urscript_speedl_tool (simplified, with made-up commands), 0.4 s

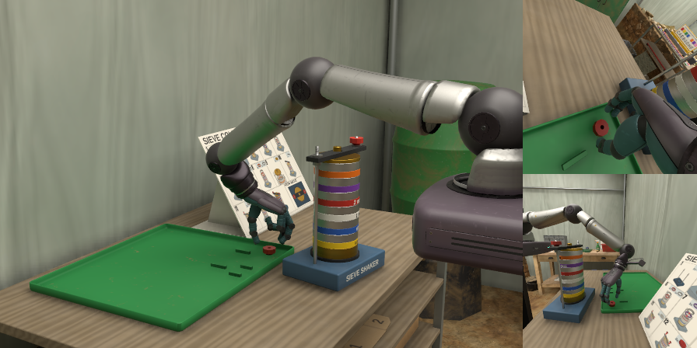R 18 505 1478, 0 100 0, 98 0 18, 46, tips 15 16 124, 24 77 125, 6 78 126, -10 40 66, -21 39 59. Base. Camera 551, 0 23 97, 100 0 0

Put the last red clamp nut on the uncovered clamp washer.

speedl(in_tool([-0.002, 0.001, 0.021, 0.00, 0.00, -0.46]), a=5)
rq_move(132)
set_thumb([0.000, 0.000, 0.000])
set_index([0.000, 0.000, 0.000])
set_middle([0.000, 0.000, 0.000])
set_ring([0.000, 0.000, 0.000])
set_little([0.000, 0.000, 0.000])
set_base([0.000, 0.000, 0.000])
